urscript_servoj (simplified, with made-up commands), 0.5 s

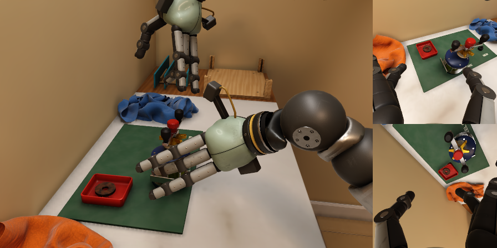R joints 120 46 -113 107 -66 -2 7, 624 -237 275, 44 6 -89, -72 62 -32, 80, tips 0 -50 145, 23 99 132, 0 48 147, -23 103 129. L joints 6 -3 -45 117 30 -64 74, 542 -99 155, 74 -41 -54, -48 -88 0, 112, tips 0 66 145, 23 -102 129, 0 -64 147, -23 -102 129. Torso joints 802. Base. Camera 486 369 447, 10 -89 -44, -99 -13 3
right: servoj([2.0925, 0.8090, -1.9767, 1.8678, -1.1605, -0.0345, 0.1305])
right: rq_move(93)
right: set_thumb([0.000, -0.050, 0.145])
right: set_index([0.023, 0.099, 0.132])
right: set_middle([0.000, 0.048, 0.147])
right: set_ring([-0.023, 0.103, 0.129])
left: servoj([0.1027, -0.0538, -0.7878, 2.0379, 0.5152, -1.1158, 1.2904])
left: rq_move(29)
left: set_thumb([0.000, 0.066, 0.145])
left: set_index([0.023, -0.102, 0.129])
left: set_middle([0.000, -0.064, 0.147])
left: set_ring([-0.023, -0.102, 0.129])
set_torso([0.802])
set_base([0.000, 0.000, 0.0000])

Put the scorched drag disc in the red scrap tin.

right: servoj([2.0945, 0.8105, -1.9762, 1.8683, -1.1645, -0.0296, 0.1281])
right: set_index([0.023, 0.104, 0.129])
left: servoj([0.1039, -0.0530, -0.7909, 2.0376, 0.5200, -1.1156, 1.2891])
left: rq_move(27)
left: set_index([0.023, -0.103, 0.130])
left: set_ring([-0.023, -0.103, 0.130])
set_base([0.000, 0.000, -0.0001])
